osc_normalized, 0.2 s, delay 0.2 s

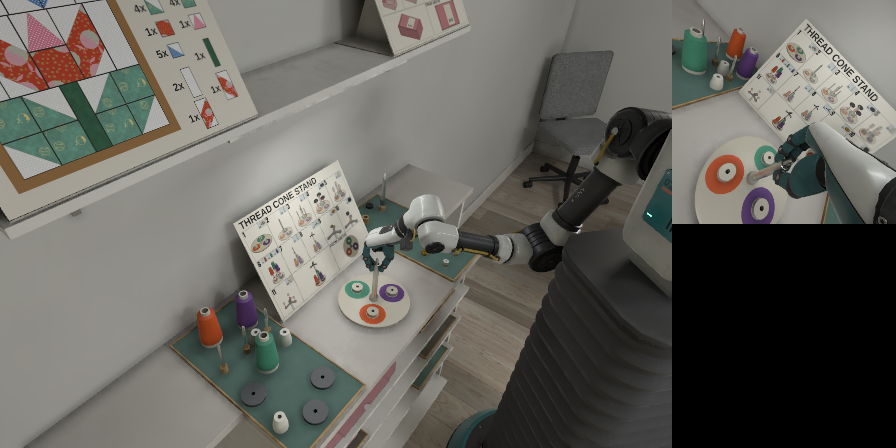R 486 -324 135, 1 1 -100, 84 -55 0, 5, tips 15 37 124, 24 59 125, 6 54 124, -10 42 57, -22 41 51. Base. Camera 750 516 941, -14 -78 -61, -99 17 1

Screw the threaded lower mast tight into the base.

[0.005, 0.000, -0.002, -0.007, 0.001, -0.650, 1.00, 0.000, 0.000, 0.000, 0.000, 0.000, 0.000, 0.000, 0.000, 0.000, 0.000, 0.000, 0.000, 0.000, 0.000, 0.000, 0.000, 0.000, 0.000]
